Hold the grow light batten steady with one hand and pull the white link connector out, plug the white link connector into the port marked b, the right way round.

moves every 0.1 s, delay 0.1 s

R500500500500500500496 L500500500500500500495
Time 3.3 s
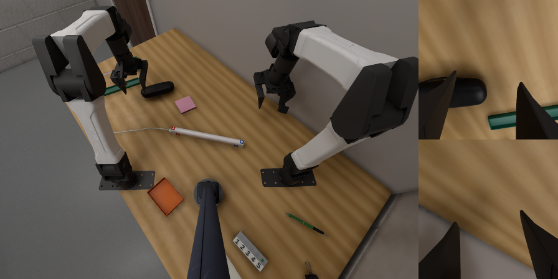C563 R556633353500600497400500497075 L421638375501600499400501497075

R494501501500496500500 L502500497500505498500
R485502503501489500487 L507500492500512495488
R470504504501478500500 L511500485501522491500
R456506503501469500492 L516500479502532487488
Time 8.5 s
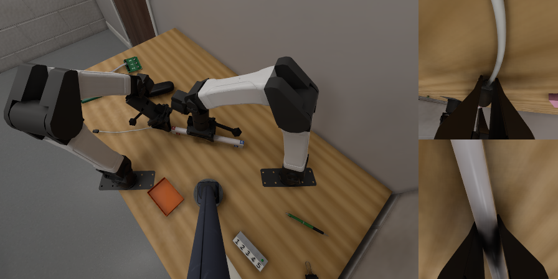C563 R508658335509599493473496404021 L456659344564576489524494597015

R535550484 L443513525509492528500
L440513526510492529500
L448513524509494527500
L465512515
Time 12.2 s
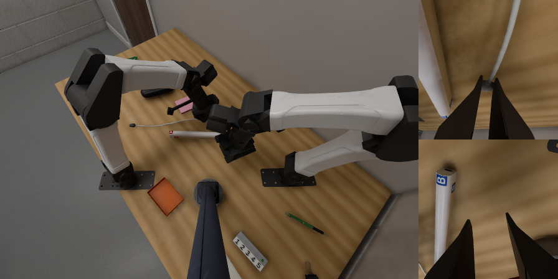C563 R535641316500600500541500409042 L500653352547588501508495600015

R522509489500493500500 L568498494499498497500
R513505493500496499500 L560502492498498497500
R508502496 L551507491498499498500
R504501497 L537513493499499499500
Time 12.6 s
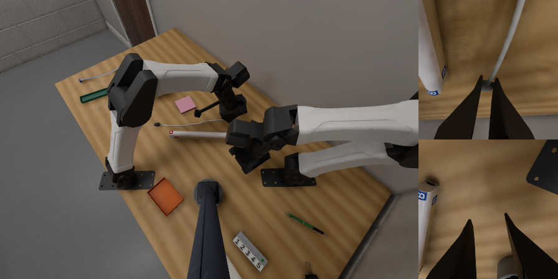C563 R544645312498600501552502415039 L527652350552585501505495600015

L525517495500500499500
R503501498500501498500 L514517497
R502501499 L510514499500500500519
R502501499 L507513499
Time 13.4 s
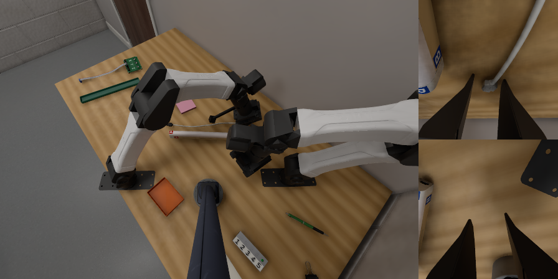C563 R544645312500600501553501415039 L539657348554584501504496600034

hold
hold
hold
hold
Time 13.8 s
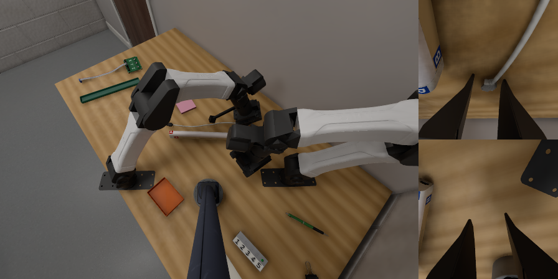C563 R544645312500600501553501415039 L539657348554584501504496600034

hold
hold
hold
hold
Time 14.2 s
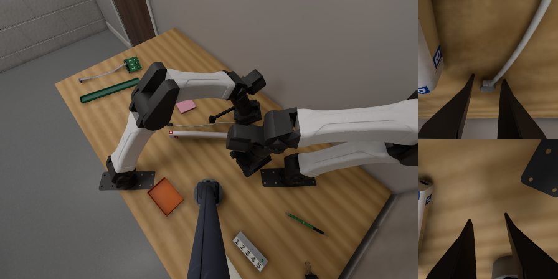C563 R544645312500600501553501415039 L539657348554584501504496600034

R505499500500502500500 L501501501
R508497500500504501500 L499489501
R508497500501504502500 L489476502
R507496502501505501500 L474468505500500501504
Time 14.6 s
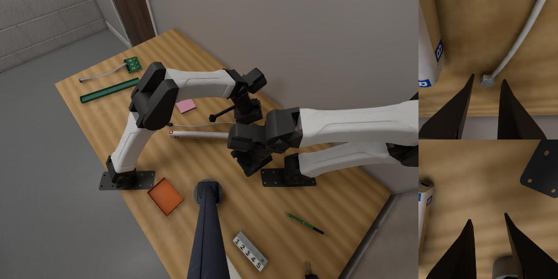C563 R546645312499600501551501414039 L539654348554584501504496600034

R503493510501509499500 L451468508500498500500
R499489521501515496497 L430477509501496499507
R496487538500522493500 L419489502501496500500
R498489552498528490500 L421499492500497500510
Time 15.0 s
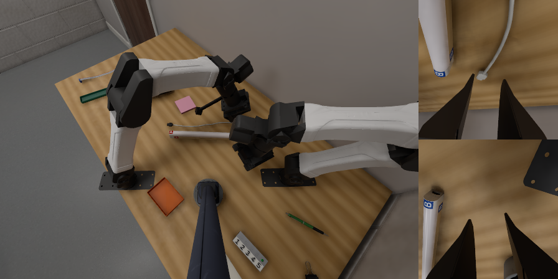C563 R546642316500600502540502409036 L521644351553585502501497600034

R504498559496528488500 L433504482500499499500
R510507560494525488500 L445506477500500498505
R510517553494519490500 L461505474501503498500
R506523541495512493500 L477505473501505498500
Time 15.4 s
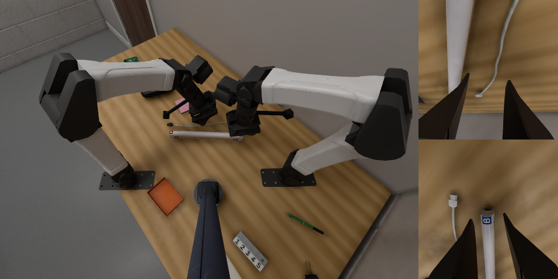C563 R546641338515599495502495400036 L493645345553585505498496600045

R500529525496504495500 L488504476501505498500
R496530511496497497500 L496504479500505498500
R497521503 L501502487500505499500
L501501494
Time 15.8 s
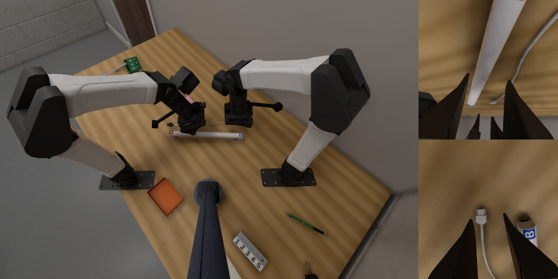C563 R546650348522597488490490401036 L487647335555584502503496600045

R502503504
hold
hold
hold
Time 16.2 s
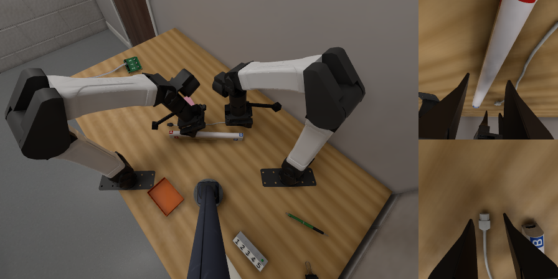C563 R545652348522597488492490401036 L487647334555584500505496600045

hold
hold
hold
hold
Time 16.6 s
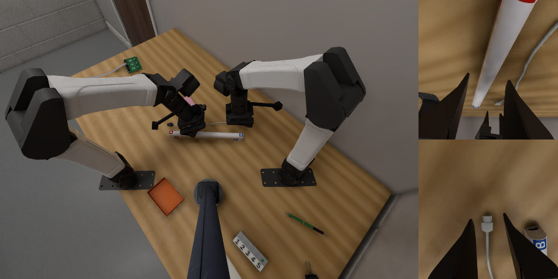C563 R545652348522597488492489401036 L487647334555584500505496600045

hold
hold
hold
hold
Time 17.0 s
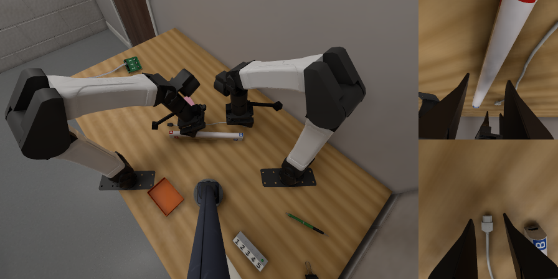C563 R545652348522597488492489401036 L487647334555584500505496600045

hold
hold
hold
hold
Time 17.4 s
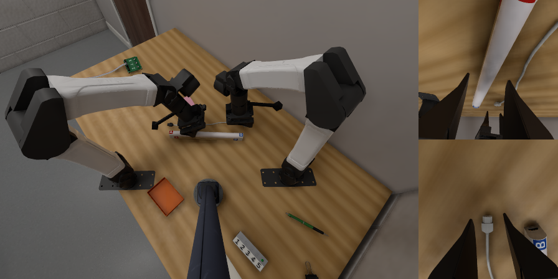C563 R545652348522597488492489401036 L487647334555584500505496600045

hold
hold
hold
hold
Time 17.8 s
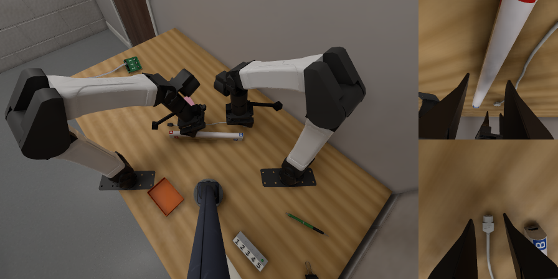C563 R545652348522597488492489401036 L487647334555584500505496600045

hold
hold
hold
hold
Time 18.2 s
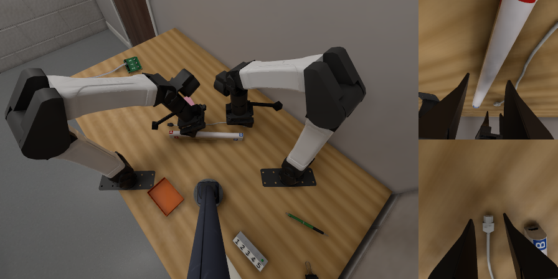C563 R545652348522597488492489401036 L487647334555584500505496600045

hold
hold
R494503502499506500496
R487505502499512499494
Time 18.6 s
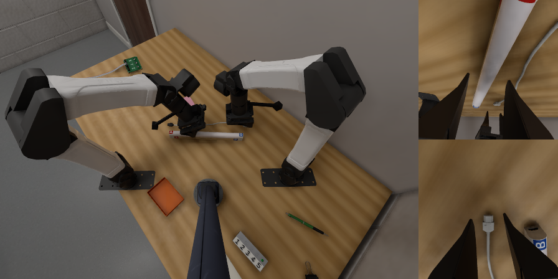C563 R545652348522597488492489401036 L487647334555584500505496600045

R485509503500514499500
R488513503501512500500
R493514501500507500500
R498513500
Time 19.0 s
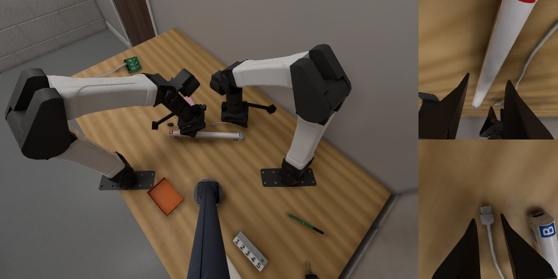C563 R540655349521596484476489404030 L487647334555584500505496600045

hold
hold
hold
R500503499
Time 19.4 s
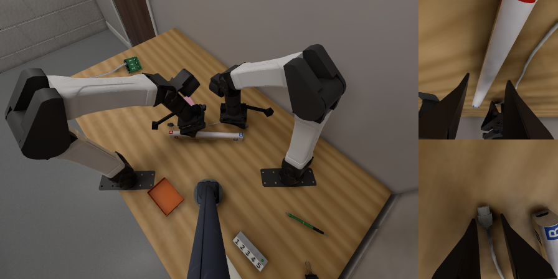C563 R540658349521597484474490404030 L487647334555584500505496600045

hold
hold
hold
hold
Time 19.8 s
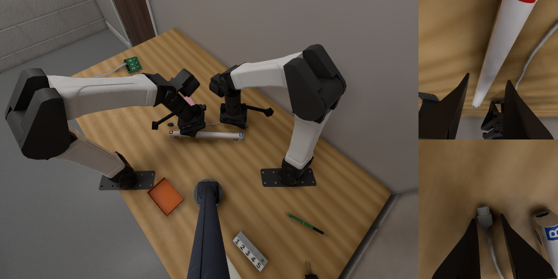C563 R540658349521597484474490404030 L487647334555584500505496600045

hold
hold
hold
hold
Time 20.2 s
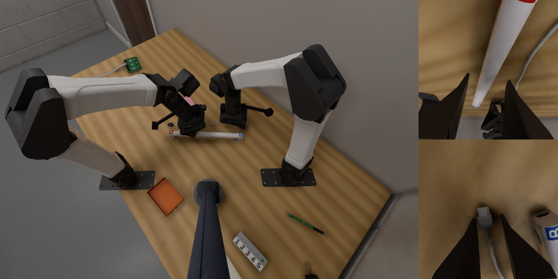C563 R540658349521597484474490404030 L487647334555584500505496600045

hold
hold
hold
hold
